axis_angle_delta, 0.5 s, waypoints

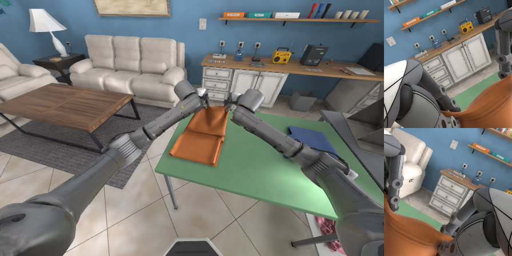R 743 -209 217, 33 16 -93, 94 -17 30, 0, tips 17 42 134, 26 56 136, 7 57 136, -11 52 131. L 778 -97 219, 19 -32 -93, -88 35 -31, 3, tips 16 -35 135, 26 -55 136, 7 -55 137, -11 -52 131. Base. Camera 140 -3 637, 73 -1 -69, -2 -100 0

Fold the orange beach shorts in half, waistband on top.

right position: 3.6 -1.1 -0.1; rotation: -0.03 -0.99 0.15 0.2; thumb: 0.3 2.9 -1.3; index: -0.6 -2.1 -0.9; middle: -0.1 -1.1 -0.5; ring: 0.0 0.1 0.0
left position: 3.7 -1.0 -0.1; rotation: -0.06 -0.90 0.44 0.2; gripper: 0.0; thumb: 0.6 -4.2 -2.0; index: -0.7 2.4 -1.2; middle: -0.1 1.4 -0.8; ring: 0.0 0.0 0.0
base: 0.0 0.0 0.0
